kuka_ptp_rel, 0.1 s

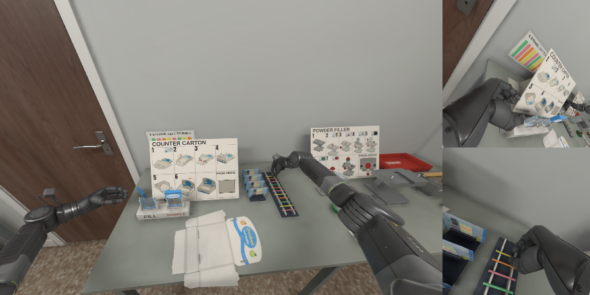R joints 60 42 -52 46 69 -45 9, 657 -424 858, 5 20 -98, 98 -17 2, 2, tips 15 34 124, 16 59 125, 7 44 74, -10 40 66, -22 39 60. L joints 38 39 -18 48 120 -70 -1, 566 316 931, -7 -98 -18, -99 5 14, 30, tips 15 -24 125, 21 -69 126, 4 -69 125, -12 -70 122, -27 -72 109. Torso joints 326. Base. Camera 91 -16 1438, 83 -15 -54, -18 -98 0

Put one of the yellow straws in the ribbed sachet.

R: PTP_REL {A1 -0.03, A2 -0.04, A3 0.03, A4 -0.10, A5 0.03, A6 0.05, A7 -0.10}
R: GRIP(1.4)
L: GRIP(29.4)
